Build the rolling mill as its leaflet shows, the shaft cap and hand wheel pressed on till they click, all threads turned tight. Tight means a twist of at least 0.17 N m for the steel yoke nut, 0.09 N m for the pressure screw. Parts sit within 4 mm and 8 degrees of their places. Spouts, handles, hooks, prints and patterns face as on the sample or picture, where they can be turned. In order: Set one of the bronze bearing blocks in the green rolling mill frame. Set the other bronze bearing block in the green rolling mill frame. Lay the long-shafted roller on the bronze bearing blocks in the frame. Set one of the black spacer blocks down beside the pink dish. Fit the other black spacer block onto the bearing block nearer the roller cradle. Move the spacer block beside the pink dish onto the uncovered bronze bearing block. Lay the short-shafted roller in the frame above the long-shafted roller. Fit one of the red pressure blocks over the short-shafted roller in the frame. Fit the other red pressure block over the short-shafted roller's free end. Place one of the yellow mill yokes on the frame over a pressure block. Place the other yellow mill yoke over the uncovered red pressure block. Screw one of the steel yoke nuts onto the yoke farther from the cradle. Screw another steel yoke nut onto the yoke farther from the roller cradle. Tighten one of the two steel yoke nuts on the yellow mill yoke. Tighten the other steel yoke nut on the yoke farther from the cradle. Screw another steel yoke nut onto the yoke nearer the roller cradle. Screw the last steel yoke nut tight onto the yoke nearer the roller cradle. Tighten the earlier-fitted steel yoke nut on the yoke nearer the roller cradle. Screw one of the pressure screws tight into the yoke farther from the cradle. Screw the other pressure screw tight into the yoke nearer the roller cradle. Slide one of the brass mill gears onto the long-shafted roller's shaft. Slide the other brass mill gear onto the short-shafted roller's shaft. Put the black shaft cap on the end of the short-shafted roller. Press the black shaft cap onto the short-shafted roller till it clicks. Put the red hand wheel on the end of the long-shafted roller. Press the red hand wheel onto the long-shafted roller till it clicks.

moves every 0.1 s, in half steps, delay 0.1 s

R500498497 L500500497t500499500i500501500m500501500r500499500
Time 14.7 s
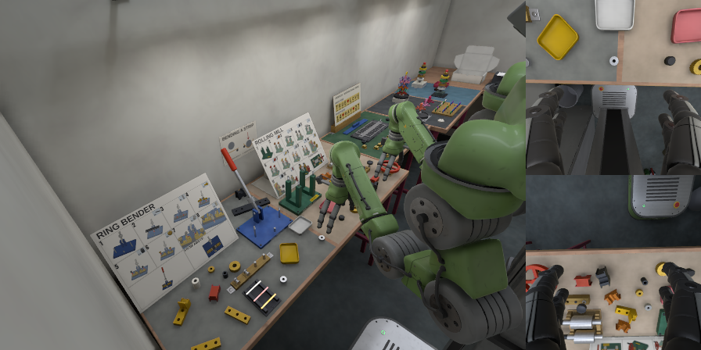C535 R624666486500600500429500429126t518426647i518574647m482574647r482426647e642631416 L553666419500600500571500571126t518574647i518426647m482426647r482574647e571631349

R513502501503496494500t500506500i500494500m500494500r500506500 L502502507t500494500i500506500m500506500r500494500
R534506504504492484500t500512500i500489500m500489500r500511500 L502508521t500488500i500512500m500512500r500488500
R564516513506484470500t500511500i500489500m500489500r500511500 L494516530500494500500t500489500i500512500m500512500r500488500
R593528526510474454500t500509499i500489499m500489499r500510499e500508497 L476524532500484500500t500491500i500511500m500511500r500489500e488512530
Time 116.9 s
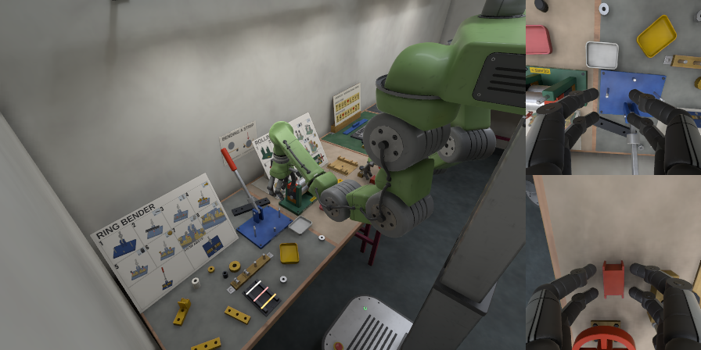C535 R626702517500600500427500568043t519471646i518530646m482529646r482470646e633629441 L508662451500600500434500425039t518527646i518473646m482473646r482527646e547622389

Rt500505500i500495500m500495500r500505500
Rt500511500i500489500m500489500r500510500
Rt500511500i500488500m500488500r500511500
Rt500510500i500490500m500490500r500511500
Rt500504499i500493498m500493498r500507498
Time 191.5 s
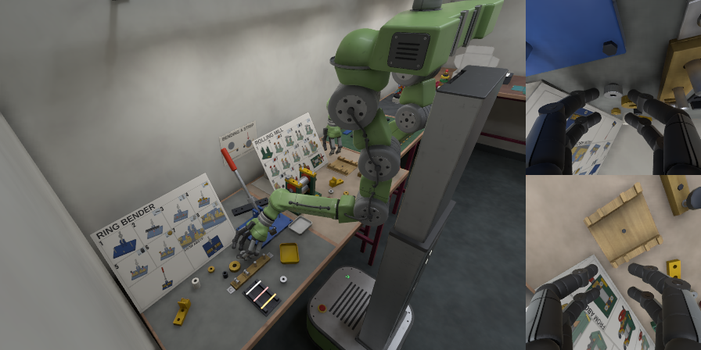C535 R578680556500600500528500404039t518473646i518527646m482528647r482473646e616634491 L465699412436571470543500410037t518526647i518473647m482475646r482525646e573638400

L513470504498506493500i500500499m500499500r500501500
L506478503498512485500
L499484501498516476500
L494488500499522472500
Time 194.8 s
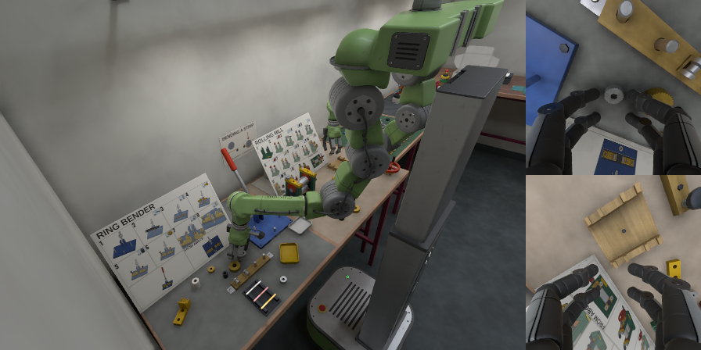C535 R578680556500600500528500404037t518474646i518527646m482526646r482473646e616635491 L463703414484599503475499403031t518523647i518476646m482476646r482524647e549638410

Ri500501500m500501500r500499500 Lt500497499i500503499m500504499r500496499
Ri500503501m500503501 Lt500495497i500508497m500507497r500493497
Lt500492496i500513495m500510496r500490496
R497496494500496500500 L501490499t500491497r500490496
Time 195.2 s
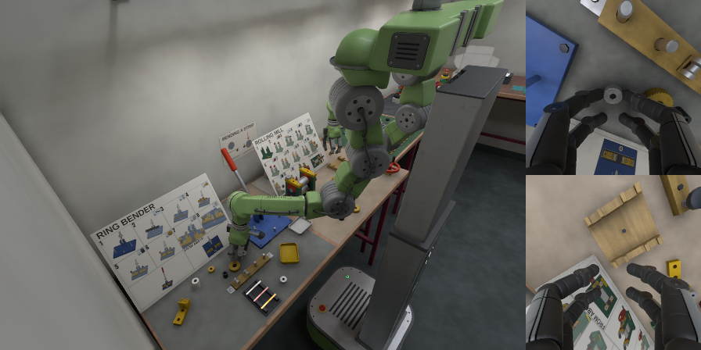C535 R578680556500600500528500404036t518474646i518526646m482525646r482474646e616635491 L463703414485599503475499403020t518517646i518481646m482486645r482514645e549638410

R485488486499490501500 L501476499500502500500i500513496
R471478473496482502500 L501454499t500491497m500503499
R458470460496474502500 L501432499r500498500
R447466454496466502500 L501420501
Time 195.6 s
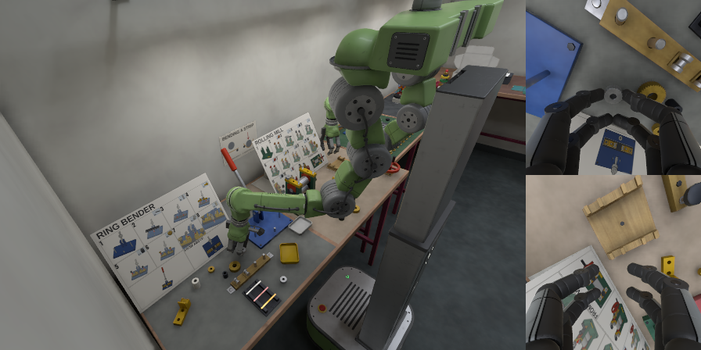C535 R574677552500600498537499407036t518474646i518526647m482526647r482474646e615634491 L462696414484599504474499403019t518517646i518482646m482493643r482507642e549638410

R445464451494464503500 L501422501
R443462450494464503500e486468500 L500438500e492494500
R442462451493464504500 L501464499
R443464450493464504500 L501484499
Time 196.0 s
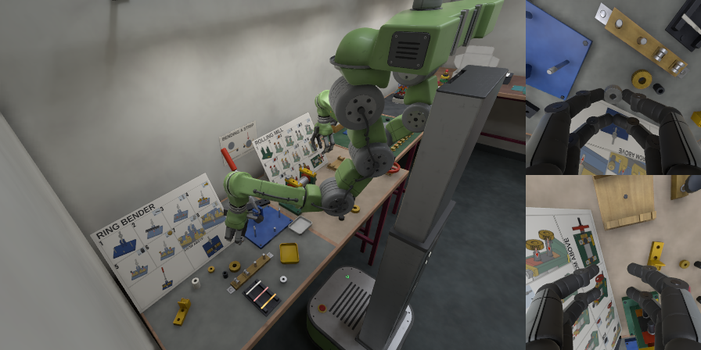C535 R561669541499600495560497420036t518474646i518526647m482526647r482474646e613629490 L462681415484599504474499403019t518517646i518482646m482493643r482507643e548636410

R444466451495464506500
R443464450495464506500
R443466450495464506500
R443468450495464506500
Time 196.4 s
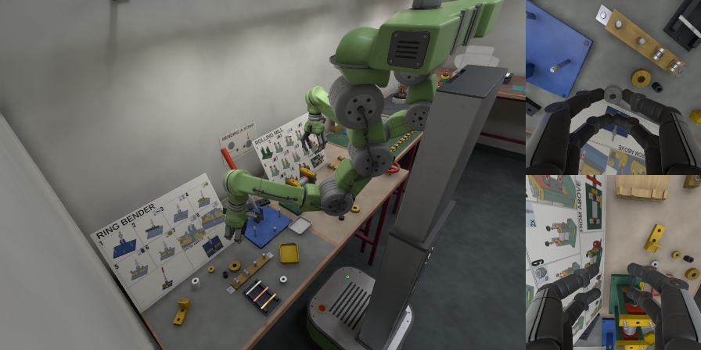C535 R548662531498600491579496439036t518474646i518526647m482526647r482474646e609624491 L463681415485599504474499403019t518517646i518482646m482493643r482507643e548635410

R443468450495464506500
R445474451495466506500
R446480452496466507500
R455492461496472507500
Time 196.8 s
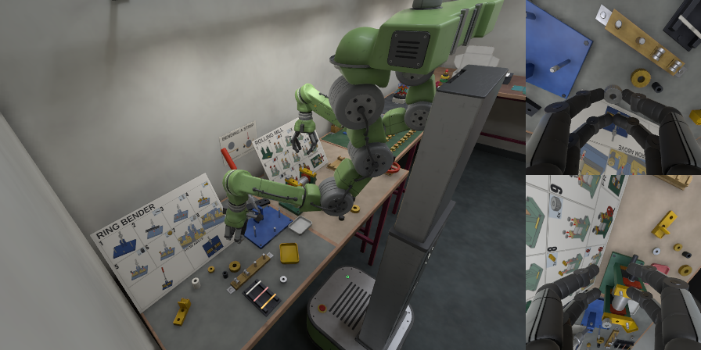C535 R536656520497599487592498462036t518474646i518526647m482526647r482474646e602619492 L463681415485599504474499403019t518517646i518482646m482493643r482507643e548635410

R469508471496480504500
R485512484497488503500
hold
R503500500 L503498500
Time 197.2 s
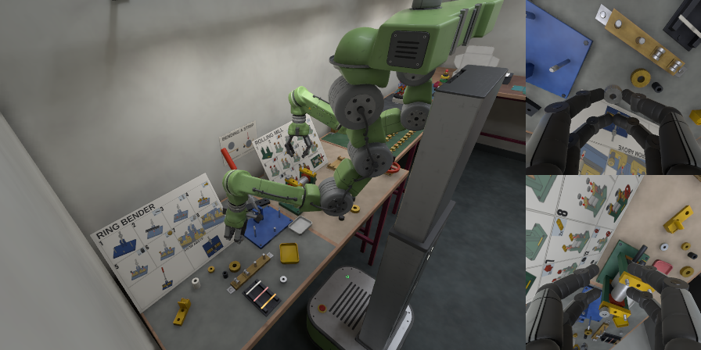C535 R530657514497599485597499475036t518474646i518526647m482526647r482474646e598619492 L462681415485599504474499403019t518517646i518482646m482493643r482507643e548635410

hold
hold
hold
hold
B492497500
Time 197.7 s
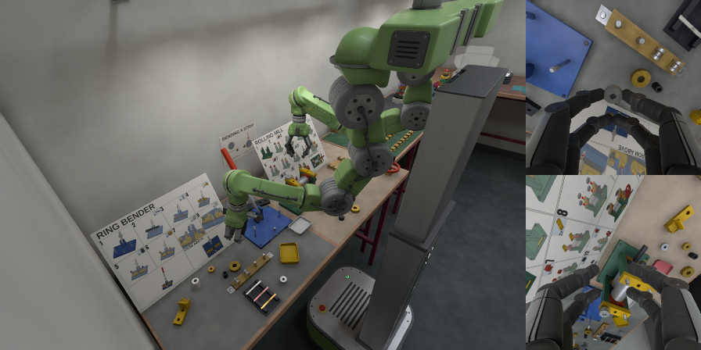C535 R530657515496599485597500474036t518474646i518526647m482526647r482474646e598620492 L463681415485599504474499403019t518517646i518482646m482493643r482507643e548635410

B479493500
B464489500
B453486500
B445484500
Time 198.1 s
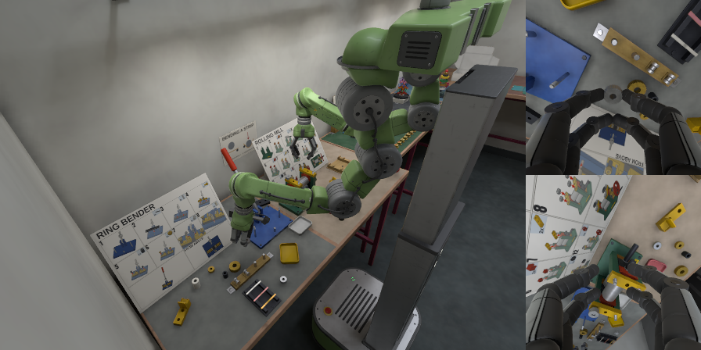C535 R538658510497599484597499474036t518474646i518526647m482526647r482474646e606620488 L471681410485599503474499403019t518517646i518482646m482493643r482507643e555635406

B443483499
B447484499
B456486500
B468490500
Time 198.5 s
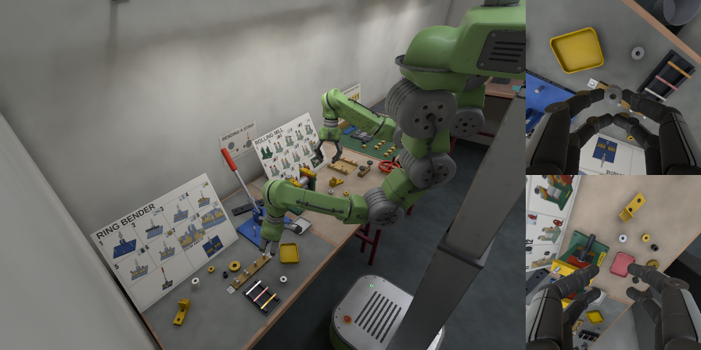C535 R563656497496599485597500474036t518474646i518526647m482526647r482474646e627620476 L495680397484599504474500404019t518517646i518482646m482493643r482507643e577635394

B483495500
hold
L492504503
hold
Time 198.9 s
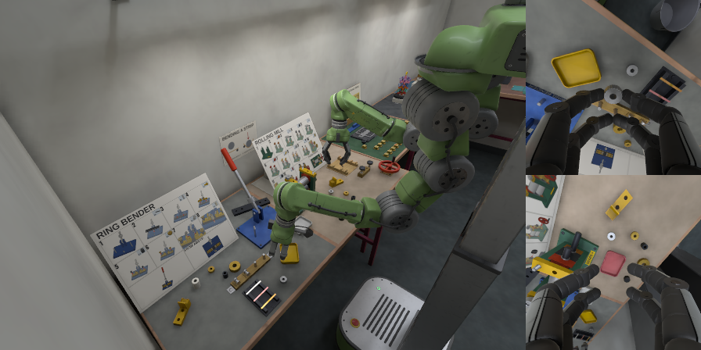C535 R568657495496599485597500474036t518474646i518526647m482526647r482474646e635620472 L500680395484599504474499404019t518517646i518482646m482493643r482507643e584635390

hold
hold
hold
hold
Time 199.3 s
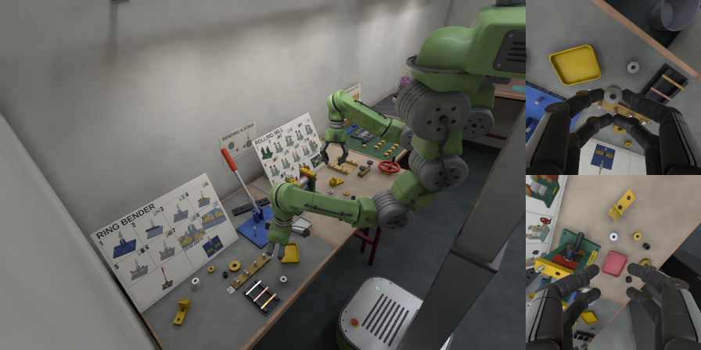C535 R566657495496599485597500474036t518474646i518526647m482526647r482474646e635620472 L499681395485599504474499404019t518517646i518482646m482493643r482507643e584635390

hold
hold
hold
L506494511500494500500
